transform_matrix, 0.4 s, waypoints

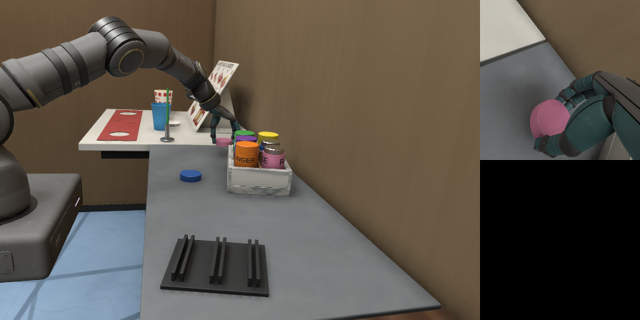R 540 399 45, 0 0 -100, 99 14 -1, 44, tips 12 10 105, 18 67 105, 3 67 105. Base. Camera 333 -606 293, 24 93 -29, 97 -23 7
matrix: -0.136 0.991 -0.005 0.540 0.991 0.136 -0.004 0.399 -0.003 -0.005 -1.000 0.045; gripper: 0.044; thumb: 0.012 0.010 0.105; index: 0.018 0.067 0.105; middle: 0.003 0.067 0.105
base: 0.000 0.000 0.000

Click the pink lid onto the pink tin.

matrix: 0.232 0.973 -0.004 0.554 0.973 -0.232 -0.004 0.330 -0.004 -0.003 -1.000 0.124; gripper: 0.030; thumb: 0.015 0.042 0.096; index: 0.018 0.046 0.101; middle: 0.003 0.056 0.103
